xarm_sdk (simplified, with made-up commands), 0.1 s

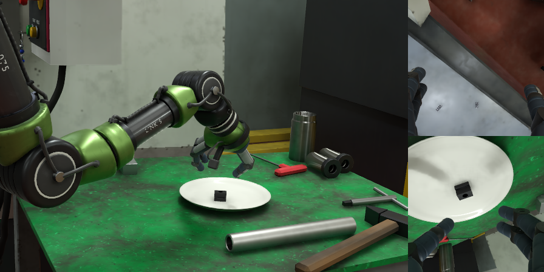R 680 -192 885, 44 47 -76, -52 83 21, 58, tips 0 -38 146, 12 38 147, -12 35 147. L 407 622 745, 0 0 -100, -100 -9 0, 126, tips 0 75 145, 12 -74 147, -12 -74 147. Camera -272 -948 1266, 74 62 -25, 65 -75 5
right.set_servo_cartesian([680.4, -191.9, 885.0, 164.9, 37.7, -157.2])
right.set_gripper_position(389)
right.move_thumb(0.0, -38.4, 145.6)
right.move_index(11.5, 37.9, 146.9)
right.move_middle(-11.5, 34.9, 146.8)
left.set_servo_cartesian([407.0, 622.4, 745.0, -179.9, -0.1, -84.9])
left.set_gripper_position(850)
left.move_thumb(0.0, 75.2, 145.4)
left.move_index(11.5, -74.1, 146.5)
left.move_middle(-11.5, -74.1, 146.5)

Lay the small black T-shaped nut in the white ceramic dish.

right.set_servo_cartesian([642.2, -192.9, 918.5, 164.6, 37.5, -157.2])
right.set_gripper_position(468)
right.move_thumb(0.0, -44.1, 145.5)
right.move_index(11.5, 42.2, 146.6)
right.move_middle(-11.5, 42.1, 146.4)
left.set_servo_cartesian([406.9, 622.4, 745.2, -179.9, -0.1, -84.9])
